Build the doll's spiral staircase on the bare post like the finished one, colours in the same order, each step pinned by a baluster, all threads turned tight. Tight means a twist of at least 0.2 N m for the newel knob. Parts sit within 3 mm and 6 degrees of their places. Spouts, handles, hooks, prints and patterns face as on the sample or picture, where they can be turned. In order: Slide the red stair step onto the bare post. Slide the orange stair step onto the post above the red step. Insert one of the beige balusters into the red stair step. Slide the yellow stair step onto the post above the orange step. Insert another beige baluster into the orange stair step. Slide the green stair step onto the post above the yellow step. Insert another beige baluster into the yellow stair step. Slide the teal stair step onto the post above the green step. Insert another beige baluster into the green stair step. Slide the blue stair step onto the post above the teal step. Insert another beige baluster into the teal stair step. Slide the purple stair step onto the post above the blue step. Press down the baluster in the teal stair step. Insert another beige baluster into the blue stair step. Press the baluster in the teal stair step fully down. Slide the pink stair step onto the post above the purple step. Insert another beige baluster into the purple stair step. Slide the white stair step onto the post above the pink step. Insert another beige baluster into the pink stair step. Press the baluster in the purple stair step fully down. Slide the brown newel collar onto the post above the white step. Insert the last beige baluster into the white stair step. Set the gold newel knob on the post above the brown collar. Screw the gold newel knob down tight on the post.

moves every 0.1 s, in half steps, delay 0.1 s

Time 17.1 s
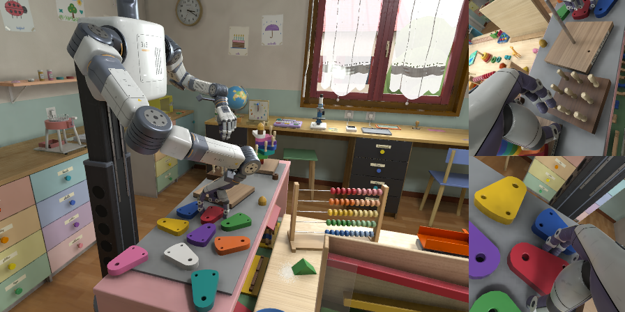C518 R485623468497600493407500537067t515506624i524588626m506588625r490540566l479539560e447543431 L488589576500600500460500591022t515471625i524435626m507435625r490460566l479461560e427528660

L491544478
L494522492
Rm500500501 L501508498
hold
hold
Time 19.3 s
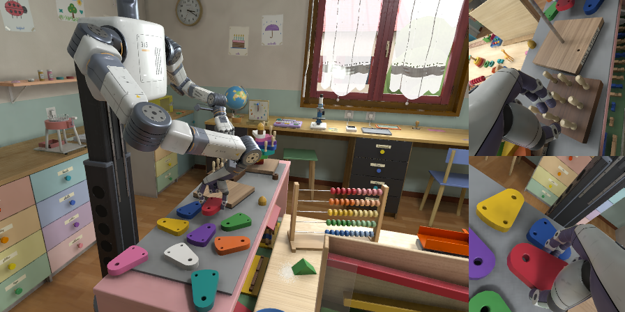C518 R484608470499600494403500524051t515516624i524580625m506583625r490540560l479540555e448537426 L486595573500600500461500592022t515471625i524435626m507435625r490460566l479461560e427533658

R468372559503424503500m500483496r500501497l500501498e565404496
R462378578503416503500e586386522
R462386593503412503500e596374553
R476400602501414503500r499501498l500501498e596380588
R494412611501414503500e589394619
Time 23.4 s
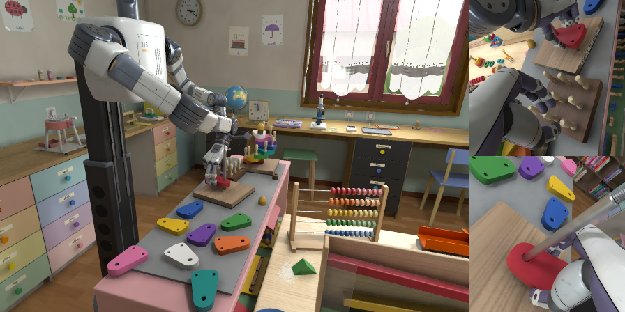C518 R485615516500600499452500412051t515516624i524580625m507583625r490543556l478542551e465541471 L486595573500600500461500592022t515471625i524435626m507435625r490460566l479461560e427534657

R500524500
R499514502
hold
R500504500
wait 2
Rt501518497i499491499m500491499
R500504500502502501500t501500500i500499500m500499500
Rt500498500i500502500m500502500
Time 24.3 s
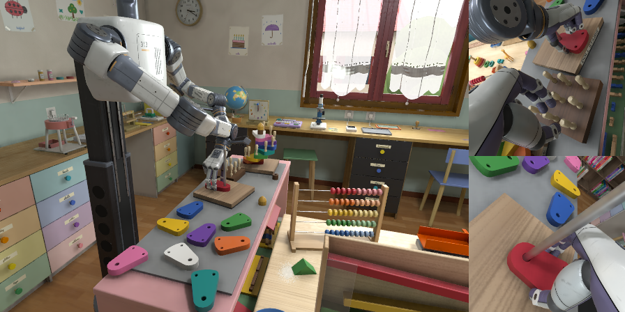C518 R485618516501600499452500412051t515515624i524581625m507583625r490543556l478542551e464542472 L486595573500600500461500592022t515471625i524435626m507435625r490460566l479461560e427533657

Rt500496500i500504500m500504500
R498500499500502500500t500488499i500511500m500511500r500499502l500499501
R498492499t499485499i500514499m500515500r500496503l501497503
R494472494500500500500t499489500i499510500m499514500r500499505l501498505
R486454485t500498500i499501500m499503500r500499504
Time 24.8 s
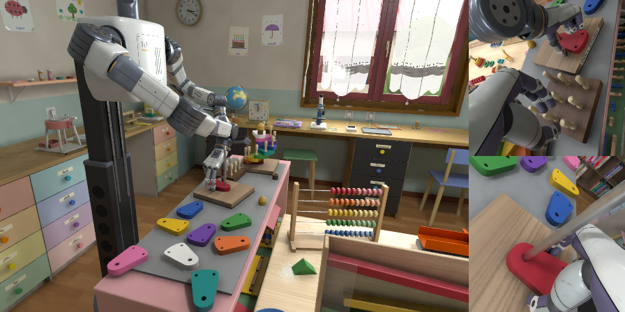C518 R485617516501600500451500413078t515501624i524593625m507595625r490541558l478539553e465541471 L486595573500600500461500592022t515471625i524435626m507435625r490460566l479461560e427533657

R467450463i500497500m500494500r500500507l500500503e508476437
R448454439t500503500i500496500r500499505l500501503e515456416
R430464416500506500500m500495500l500500504e516436402
R422476404500520500500r500500502l500500502e509428397
R421486395503550497500r500500501l500500501
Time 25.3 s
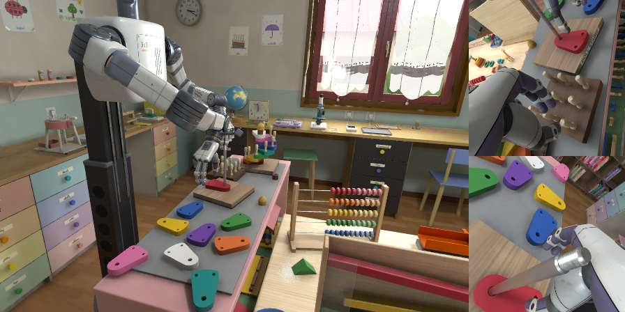C518 R473606502502600500449501414074t515502624i524591625m506592625r490540565l478539559e468529450 L486595573500600500461500592022t515471625i524435626m507435625r490460566l479461560e427533657

R425494388504580495500l501500501
R437502380506600494500
R454508373509608493500
R480512372511610493500
R509514374513608494500
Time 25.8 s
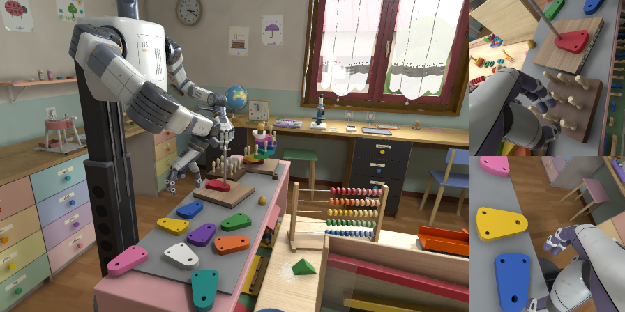C518 R458606473509600502404509474074t515502624i524591625m506591625r490540566l479539560e442526412 L486595573500600500461500592022t515471625i524435626m507435625r490460566l479461560e427533657

R541518381515606493500
R561522388517608493500
R582524396520610492500
R593524401522610493500e459500485
R597524414522602493500
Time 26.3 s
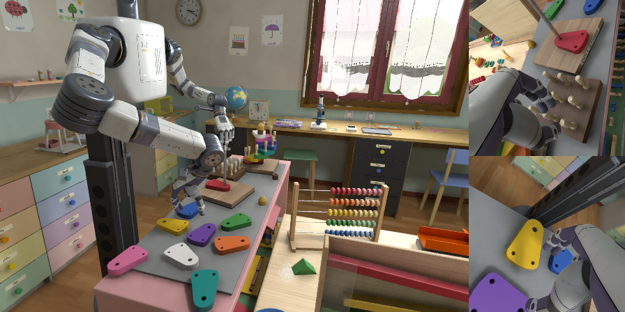C518 R473610444517598505425510566074t515502624i524591625m506591625r490540566l479539560e420522400 L486595573500600500461500592022t515471625i524435626m507435625r490460566l479461560e427533657

R599524421521594495500
R584524439517564495500
R567522454510538497500
R542516477
R520510492
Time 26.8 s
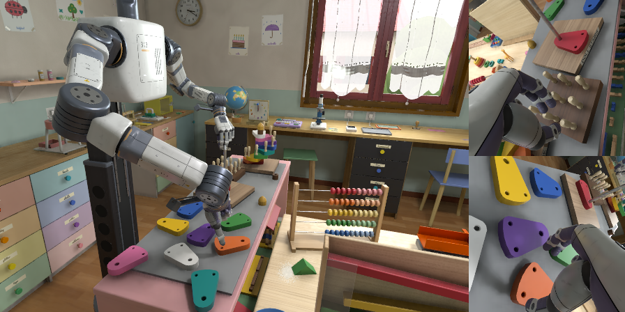C518 R494616427523597506477499597074t515502624i524591625m506591625r490540566l479539560e423528403 L486595573500600500461500592022t515471625i524435626m507435625r490460566l479461560e427534657

R506504500
hold
hold
hold
hold
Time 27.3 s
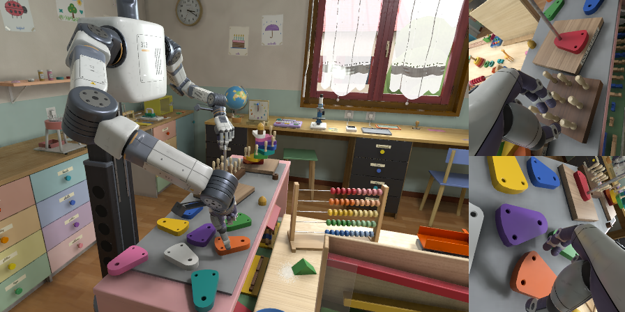C518 R495617426523597506477500597074t515502624i524591625m506591625r490540566l479539560e424529404 L486595573500600500461500592022t515471625i524435626m507435625r490460566l479461560e427534657

R500506500
R500512500
R499524502
R500532500
R500528500
R502518501
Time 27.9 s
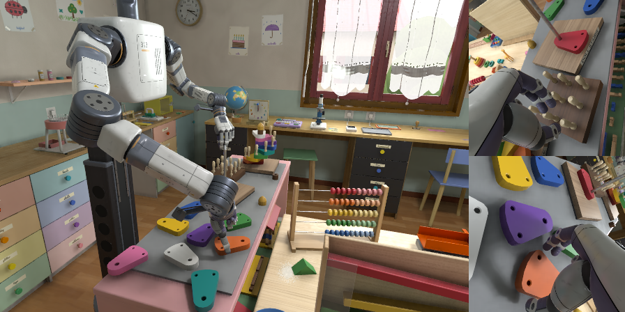C518 R495622426523597506476500597074t515502624i524591625m506591625r490540566l479539560e426532407 L486595573500600500461500592022t515471625i524435626m507435625r490460566l479461560e427534657

R500508500
hold
hold
hold
R500504500498502499500t500507500i500495500m500495500
hold
